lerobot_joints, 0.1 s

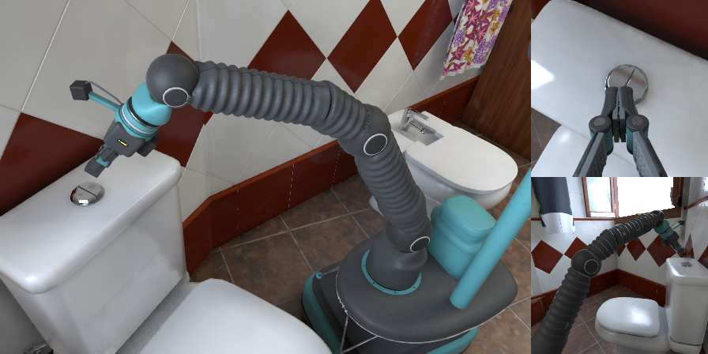R joints 4 26 47 -13 67 -161, 780 -96 855, 62 -25 -74, -38 -93 0, 0. Torso joints 65. Camera 723 511 1307, -31 -69 -65, -93 37 5
{"j1.pos": 3.7, "j2.pos": 26.4, "j3.pos": 47.0, "j4.pos": -13.4, "j5.pos": 66.8, "j6.pos": -160.7, "grip.pos": 0, "t1.pos": 65.0}

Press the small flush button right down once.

{"j1.pos": 4.3, "j2.pos": 31.7, "j3.pos": 41.4, "j4.pos": -13.1, "j5.pos": 66.9, "j6.pos": -161.3, "grip.pos": 0, "t1.pos": 65.0}
